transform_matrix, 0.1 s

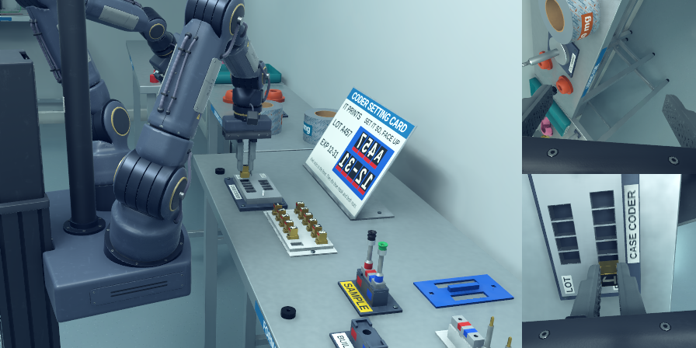R 367 34 65, 0 0 -100, -98 21 0, 15. L 348 409 208, 58 41 -71, -74 -11 -66, 110. Base. Camera -262 -1289 602, 42 83 -36, 90 -44 4
right matrix: -0.211 -0.977 -0.003 0.367 -0.978 0.211 0.001 0.034 -0.001 0.004 -1.000 0.065; gripper: 0.015
left matrix: 0.348 -0.740 0.576 0.348 -0.906 -0.106 0.410 0.409 -0.242 -0.664 -0.707 0.208; gripper: 0.110
base: 0.000 0.000 0.000

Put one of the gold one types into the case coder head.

right matrix: -0.211 -0.978 -0.003 0.367 -0.978 0.211 0.001 0.034 -0.001 0.003 -1.000 0.064; gripper: 0.008
left matrix: 0.348 -0.740 0.576 0.349 -0.906 -0.106 0.411 0.409 -0.243 -0.664 -0.707 0.208
